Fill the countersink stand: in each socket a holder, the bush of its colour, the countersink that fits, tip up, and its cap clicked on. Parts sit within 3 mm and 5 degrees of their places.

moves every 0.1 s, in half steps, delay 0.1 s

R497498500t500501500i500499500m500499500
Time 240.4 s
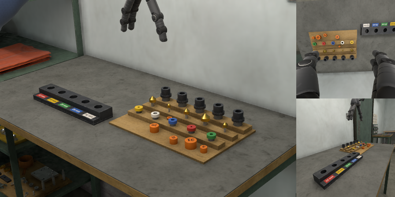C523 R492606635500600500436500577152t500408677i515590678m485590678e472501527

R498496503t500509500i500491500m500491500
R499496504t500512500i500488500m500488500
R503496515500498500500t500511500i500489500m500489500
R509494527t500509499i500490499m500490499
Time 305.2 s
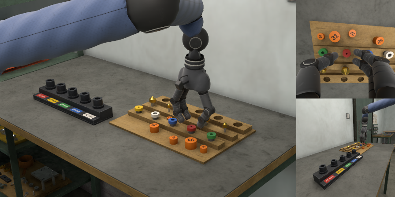C523 R527671602496600504428494569043t500467676i515532678m485532678e497553500

hold
R497504500t500504500i500495500m500495500
R496510502
R496516502t500504500m500495500e502504507
R496518502t500504500i500495500m500495500
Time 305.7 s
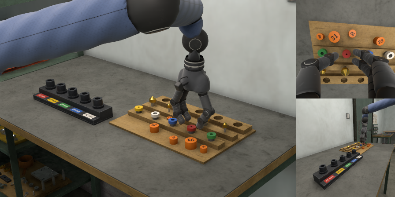C523 R527672602496600504428494569037t500469676i515529678m485529678e498554500

R496516502t500504500i500495500m500495500
R497510500t500504500m500495500
R497504500t500504500i500495500m500495500
R497502500t500504500i500495500m500495500
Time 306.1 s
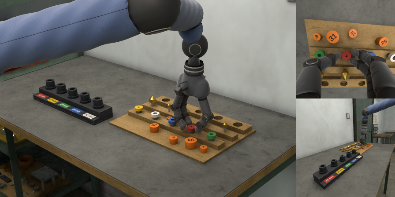C523 R526676602496600504428494569028t500474676i515524678m485524678e498555501

Rt500504500m500495500
Rt500504500i500495500m500499500
Rt500500501i500499500m500499500
Rt500510496i500492497m500491496
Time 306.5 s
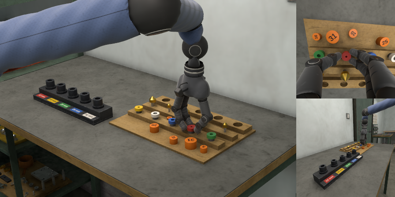C523 R526677603496600504428494569021t500477676i515520678m485521679e498555501

Rt500519492i500485494m500483494
R497492500t500520491m500483493
R497484500t500520492i500486495m500483494
R494466501t500519492
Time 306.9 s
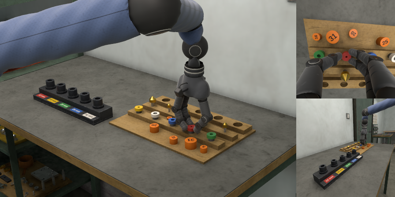C523 R527676602496600504428494569017t500479676i515518677m485519678e498555501

R490448503
R480432513
R469424521t500521491i500486495m500481493e491468508
R453430535501500498500t500524489i500483493m500479491e492466517
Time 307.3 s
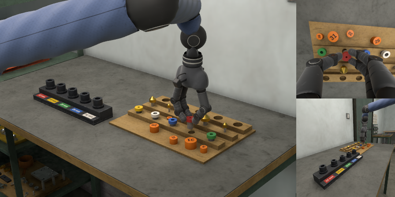C523 R525667603496600504428494569015t500480675i515517677m485519678e497552500

R436442547t500526487i500481492m500476490e495470526
R424464555e500478536
R415482561500500500500e504486544
R410492564501500498500e505490549
